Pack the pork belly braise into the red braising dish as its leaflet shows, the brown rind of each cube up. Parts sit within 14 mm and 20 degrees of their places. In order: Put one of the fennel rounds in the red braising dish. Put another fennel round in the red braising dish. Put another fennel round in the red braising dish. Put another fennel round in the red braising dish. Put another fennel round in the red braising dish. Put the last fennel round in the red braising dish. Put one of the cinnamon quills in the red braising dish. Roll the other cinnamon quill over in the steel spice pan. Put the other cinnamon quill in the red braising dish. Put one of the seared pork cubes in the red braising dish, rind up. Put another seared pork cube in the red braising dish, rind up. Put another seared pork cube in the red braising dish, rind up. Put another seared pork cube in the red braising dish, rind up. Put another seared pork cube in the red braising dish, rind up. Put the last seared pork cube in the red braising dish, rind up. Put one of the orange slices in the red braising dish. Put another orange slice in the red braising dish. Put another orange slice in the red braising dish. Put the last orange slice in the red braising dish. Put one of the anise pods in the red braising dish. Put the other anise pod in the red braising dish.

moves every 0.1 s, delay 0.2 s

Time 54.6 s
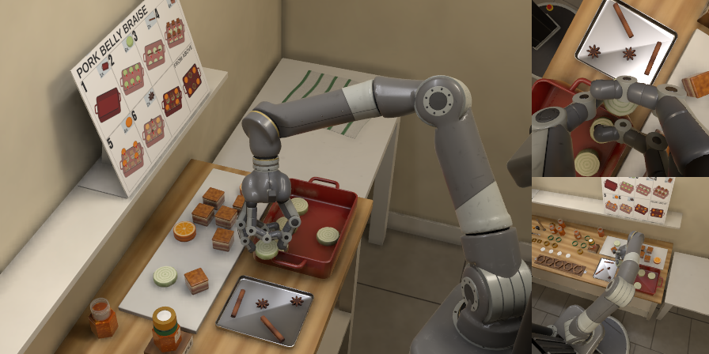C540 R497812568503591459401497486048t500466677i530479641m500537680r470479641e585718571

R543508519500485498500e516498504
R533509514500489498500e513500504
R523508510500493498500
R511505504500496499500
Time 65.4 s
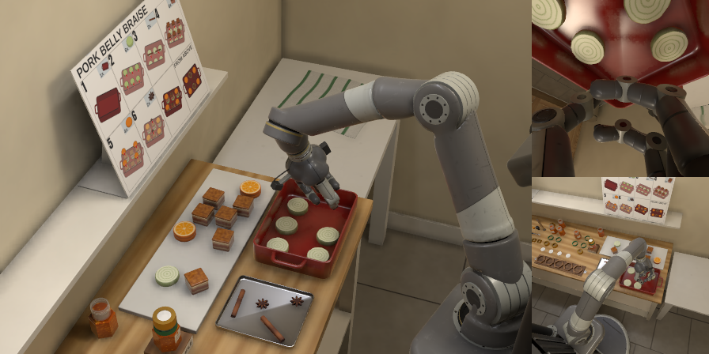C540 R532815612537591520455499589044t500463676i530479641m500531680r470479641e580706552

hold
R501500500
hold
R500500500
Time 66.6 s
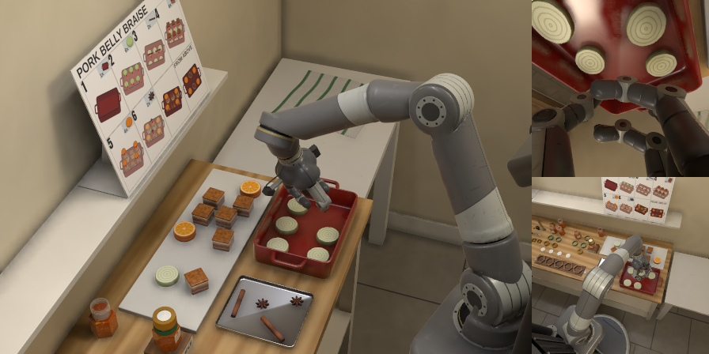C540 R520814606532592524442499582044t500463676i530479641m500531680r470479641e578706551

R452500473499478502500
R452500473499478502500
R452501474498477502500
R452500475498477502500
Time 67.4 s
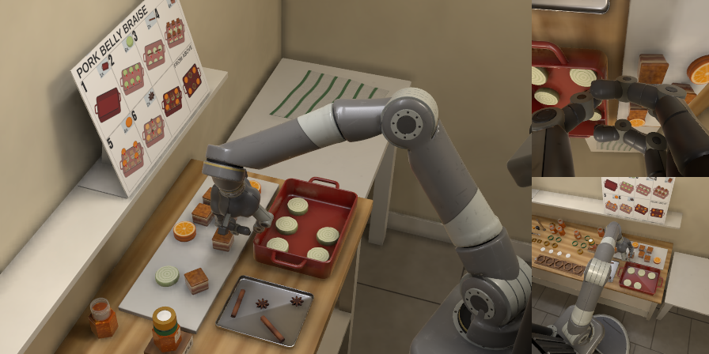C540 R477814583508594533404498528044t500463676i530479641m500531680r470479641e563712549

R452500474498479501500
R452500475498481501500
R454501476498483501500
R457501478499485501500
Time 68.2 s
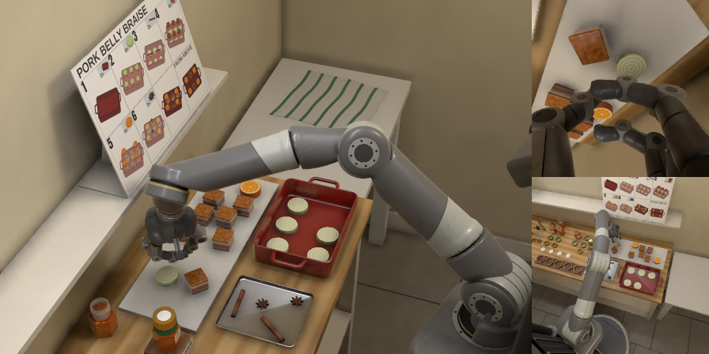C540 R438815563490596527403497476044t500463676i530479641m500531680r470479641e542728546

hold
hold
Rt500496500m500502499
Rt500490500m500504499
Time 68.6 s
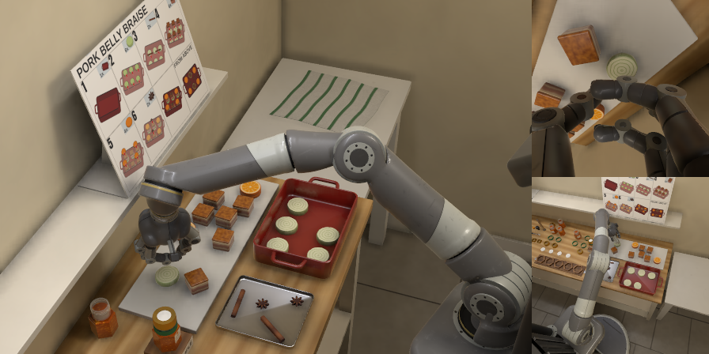C540 R435815561489596527404497473044t500463676i530479641m500531680r470479641e539731545

hold
Rm500504499
Rm500505499
Rm500505499
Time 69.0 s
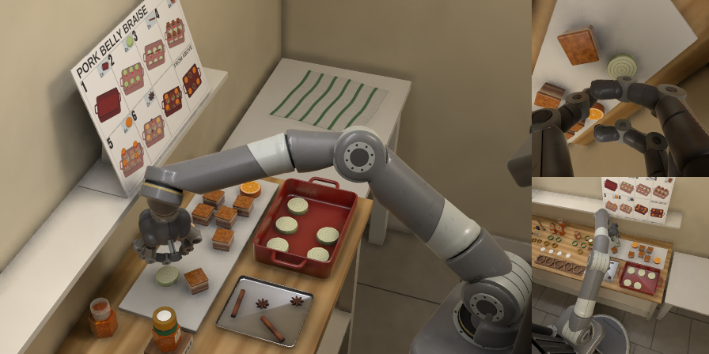C540 R435815561489596527404496473055t500456676i530479641m500534679r470479641e540731545

Rm500506500
Rm500506500
Rm500505500
hold
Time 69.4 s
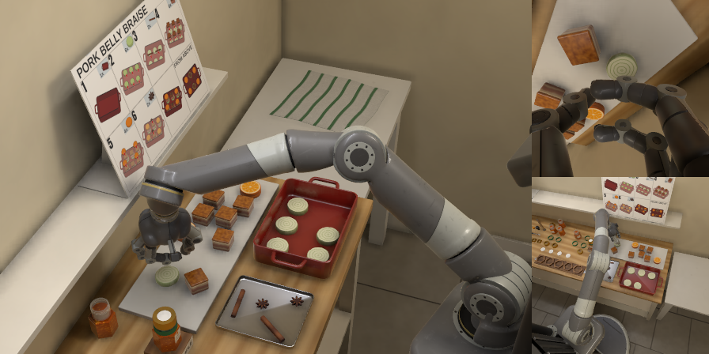C540 R435815561489596527404496473063t500454676i530479641m500540678r470479641e540731545

hold
R499511499
R499524499500500501500
R498532499
R499532499
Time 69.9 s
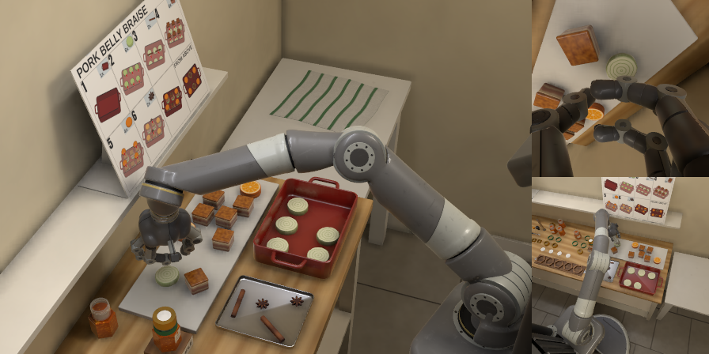C540 R435816561489596527404496473067t500454676i530479641m500544678r470479641e539731545

R499526499
R500517500
R500508500
hold
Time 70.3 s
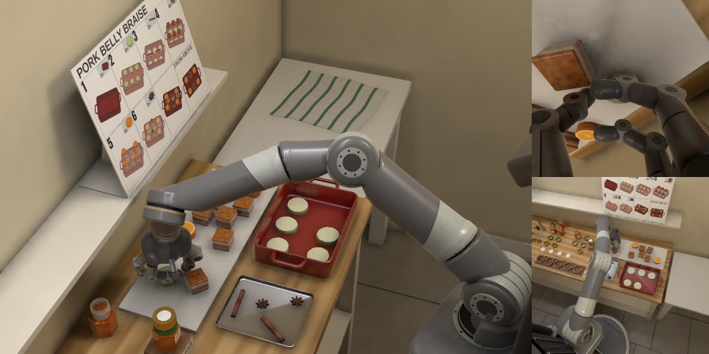C540 R434830561488596527404496474067t500454676i530479641m500544678r470479641e537736547

R500502500500501500500
Rt500500499
Rm500493500
Rt500505500m500496501
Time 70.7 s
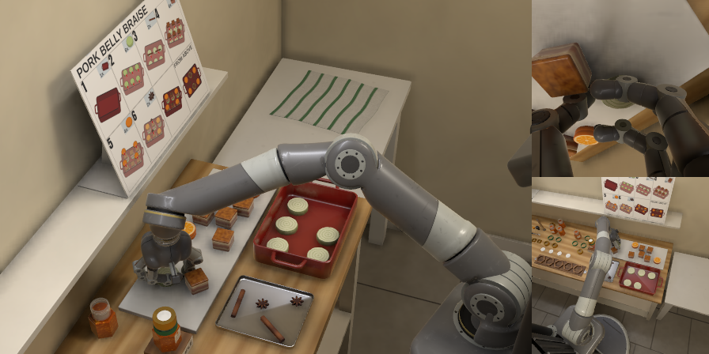C540 R434831561489596527404496474067t500454676i530479641m500544678r470479641e536736547

Rt500511500m500496501
Rm500496501
Rt500508500m500495501
Rm500494501
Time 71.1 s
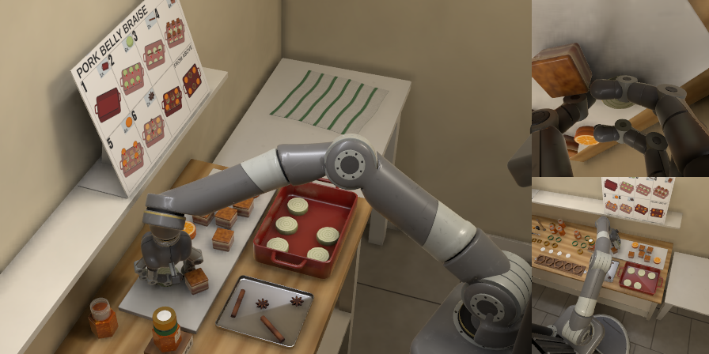C540 R434831561489596527403496474060t500456676i530479641m500540679r470479641e536736546

Rm500494500
Rm500493500
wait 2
R500492500
R500481500e506494502
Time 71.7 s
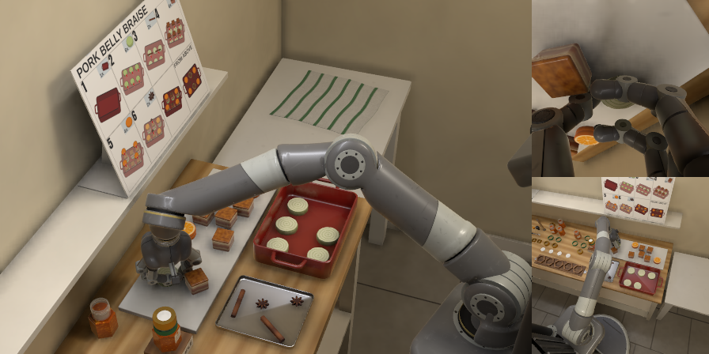C540 R434831561489596527403496474050t500462676i530479641m500535681r470479641e536736546

R501466501t500505500
R506458504500502500500t500506500
R521464510501507500500t500507500
R537476519501513500500m500495499
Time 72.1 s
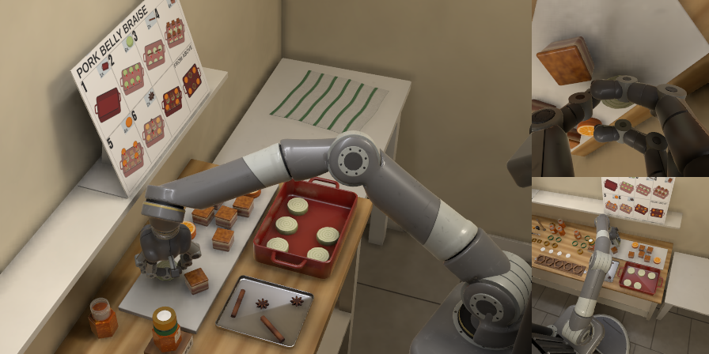C540 R434823561488595527404496474049t500462676i530479641m500534681r470479641e538734546

R546488526501516500500
R549497527501518499500m500493498
R550501526502520498500e525482506
R550500527502522498500
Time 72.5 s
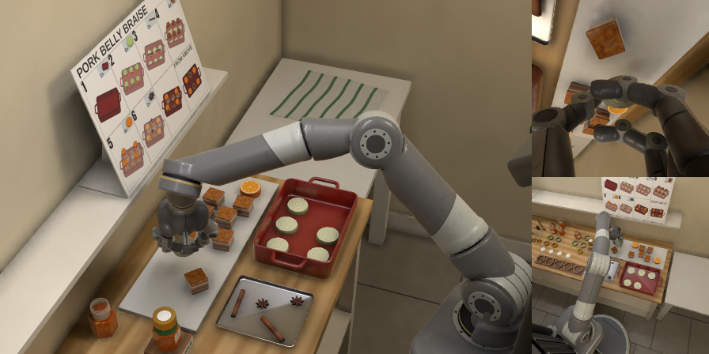C540 R448812568492595530401495490048t500464677i530479641m500536681r470479641e549722547

R550500528502523498500
R550500527502523498500
R549500526501524498500
R550500528501525497500
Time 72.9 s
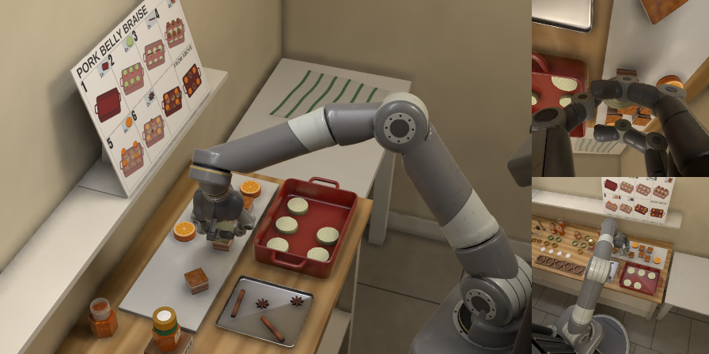C540 R471812580504594534403496522048t500464677i530479641m500535680r470479641e560713549

R550501528501524497500e516494505
R550501528502523497500e516495506
R550500528501523497500
R549500527501522498500
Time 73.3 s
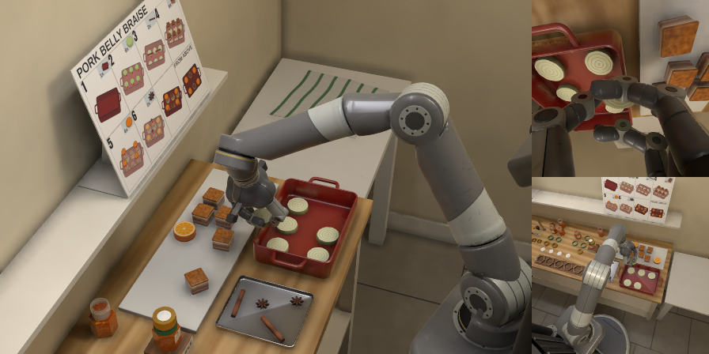C540 R493812592518593531417498555048t500464677i530479641m500535680r470479641e569709549

R550501528501521498500
R550501528501520497500
R547504526500517497500
R541508523500514498500
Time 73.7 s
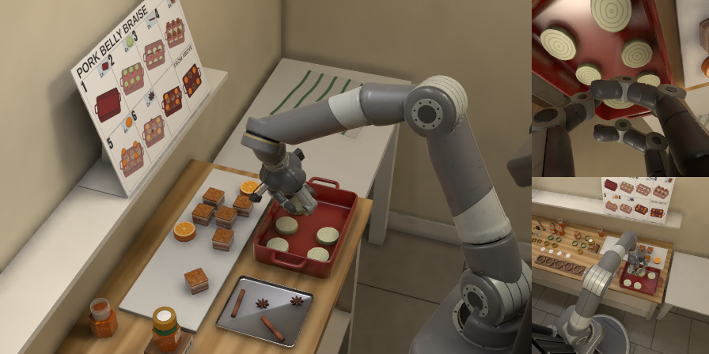C540 R516812604530592525440498580048t500464677i530479641m500535680r470479641e576706551

R532509517500510499500e510502510
R522507512500506499500
R510504506
hold
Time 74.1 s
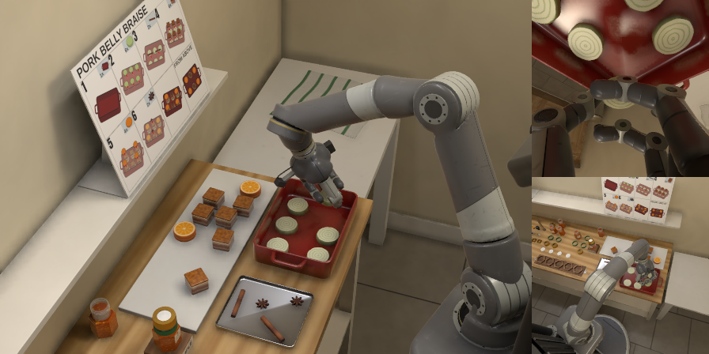C540 R534815613537591517458500591048t500464677i530479641m500535680r470479641e581706554

hold
hold
R501508500500501499500
R501516499
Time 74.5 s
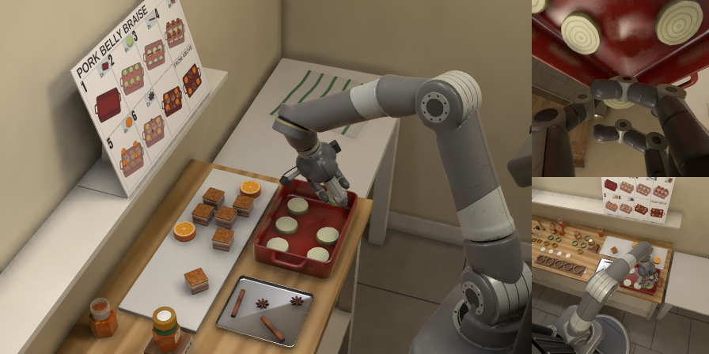C540 R536816615538591517460500592048t500464677i530479641m500535680r470479641e582706555

R501524500
R500527500501500500500
R500524499
R500517500
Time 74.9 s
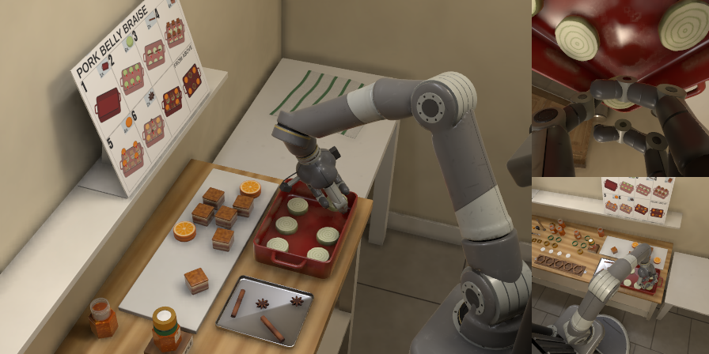C540 R537823615539591516461500592048t500464677i530479641m500535680r470479641e580709557

R501512500
R500510500
R500506500
hold
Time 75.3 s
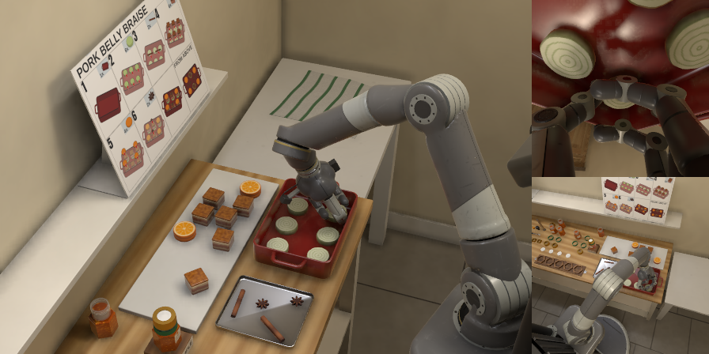C540 R537831615539590517461500592048t500464677i530479641m500535680r470479641e578712560

hold
hold
Rt500489500m500507500
Rt500488500m500508500
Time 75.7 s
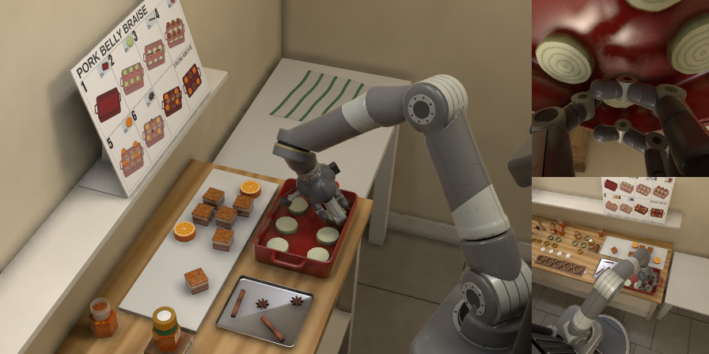C540 R537833615539590517461500592048t500464677i530479641m500535680r470479641e577712561

Rt500488500m500509500
Rt500490499
Rt500489499m500503499
Rm500500499
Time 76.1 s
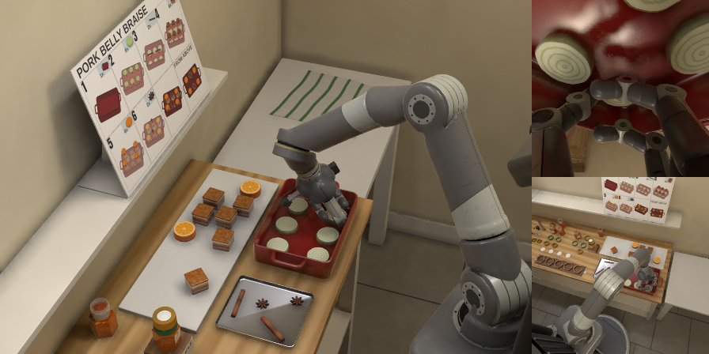C540 R537833615539591517461500592062t500457677i530479641m500542680r470479641e577712561

Rt500490500
hold
Rt500493501
Rt500494502
Rt500495502
Rt500497502
R502499499t500497502
R502490499t500497501
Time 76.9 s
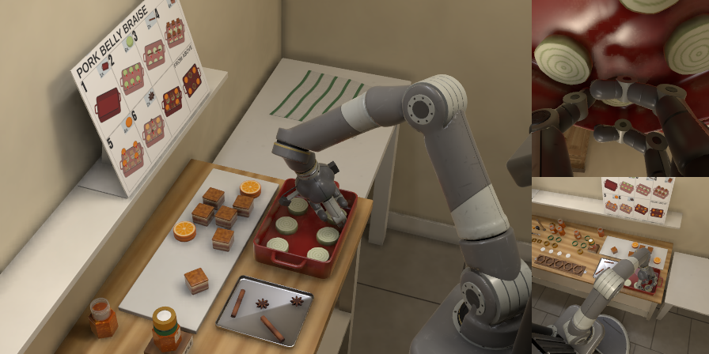C540 R536833615539591517461499592066t500454677i530479641m500544679r470479641e577712561

R502478499
R501464496499498500500t500496499
R497456491498495500500t500496497e513483482
R488465475497488501500t500495497e512483479
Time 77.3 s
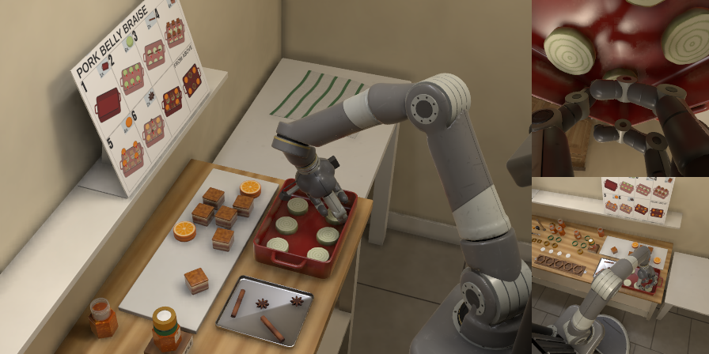C540 R536826615539591517461499592065t500455677i530479641m500544679r470479641e578710559

R479480460495482502500t500498498
R474492453493478502500t500502500
R474498453493477502500t500503501m500501499
R476500457492476502500t500503501
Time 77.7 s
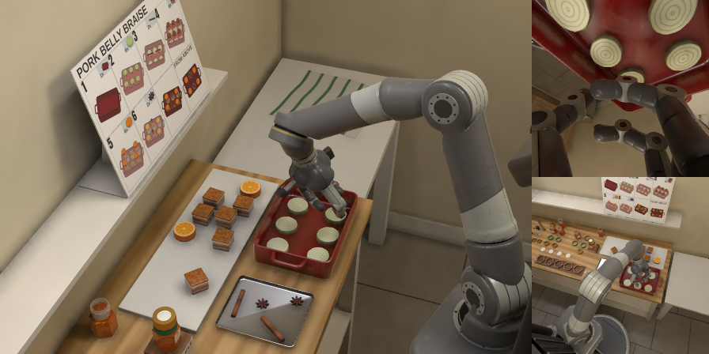C540 R530814602533593519443503582069t500452675i530479641m500544679r470479641e583703549

R477500458492476501500
R477500460492476500500
R478500461492476499500t500501500e498500498
R479500462492476499500
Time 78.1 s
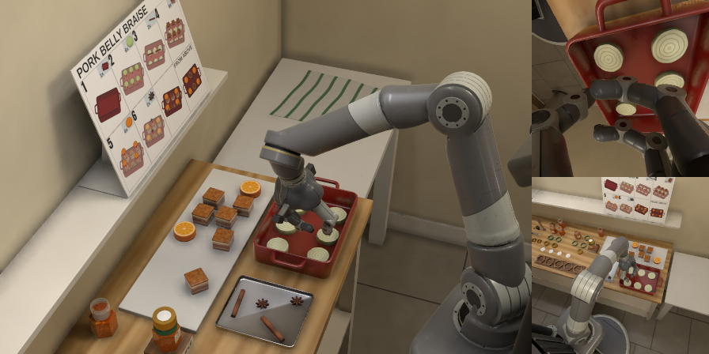C540 R519814583524595520417510555067t500454676i530479641m500545679r470479641e584699542

R479500463492476498500
R478500462492476497500
R477500461492476497500
R477500460493476496500
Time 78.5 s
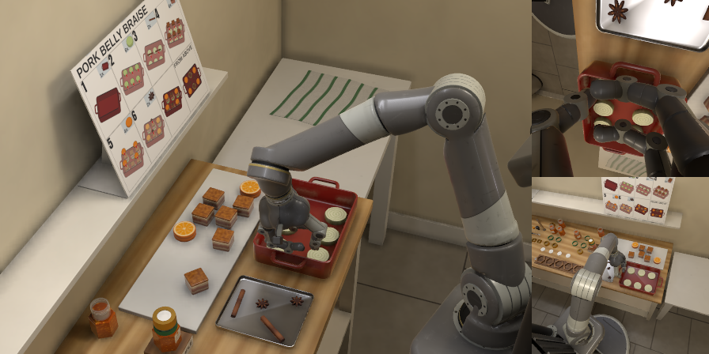C540 R509814566520597517403517519066t500455676i530479641m500545678r470479641e582700541

R477500459494476496500
R475502457494475495500e476512505
R475503456495475494500e471516504
R476510458496478495500e467518501
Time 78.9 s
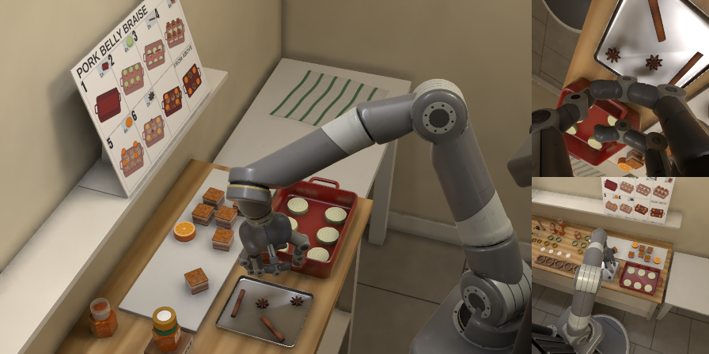C540 R498814548520597515405523480066t500455676i530479641m500545678r470479641e574703542

R478517461497481495500
R484518471498486496500
R489515481498491498500
R495507491
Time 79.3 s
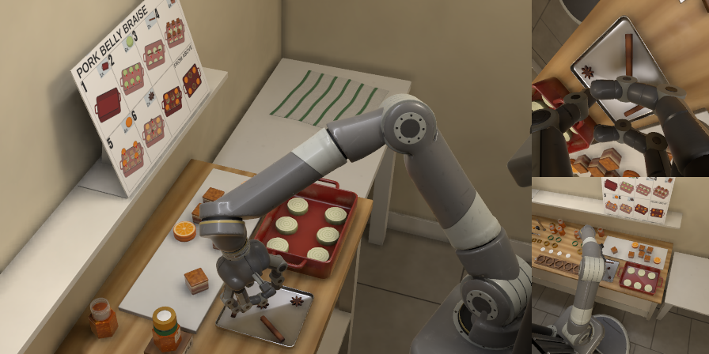C540 R488819530524596516419529450066t500455676i530479641m500545678r470479641e560711543

R499502498
R501500500500500501500
hold
Rt500498500i500502504m500492500r500502504
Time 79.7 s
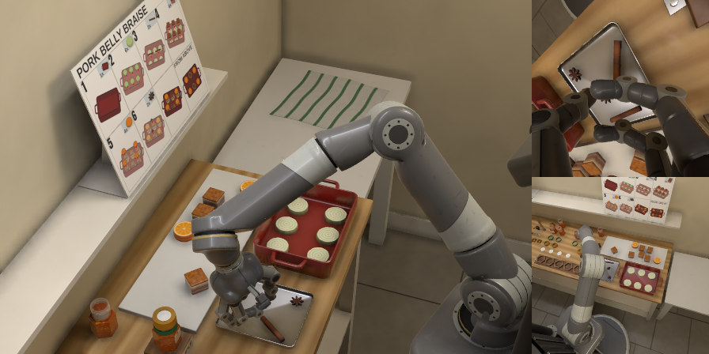C540 R486822526524596516422529445066t500455676i530479641m500545678r470479641e555714542

Rm500496501
Ri500502504m500491499r500502504
Rt500499500i500501503m500491498r500501503
Rm500491498
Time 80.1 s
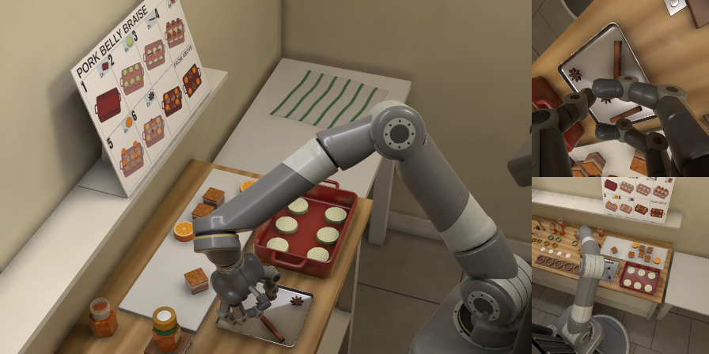C540 R486822526524596517422529445063t500454676i530480644m500540679r470480644e555714542

Ri500501502m500491498r500501502
Rm500491498
Rm500491498
Rm500491497
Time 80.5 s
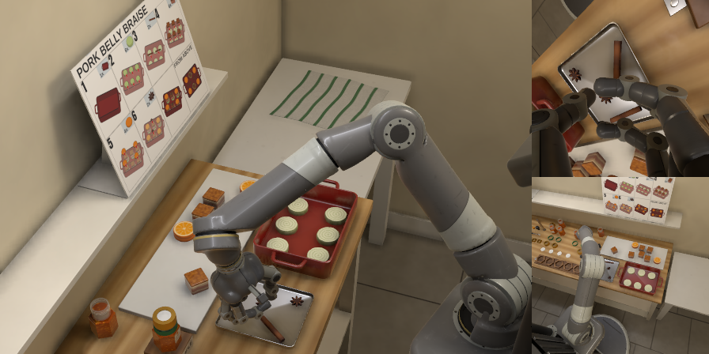C540 R486822526524596516422529445053t500454676i530481647m500530676r470481647e555714542

Rm500492497
Rm500493498
Rm500494499
Rm500494499
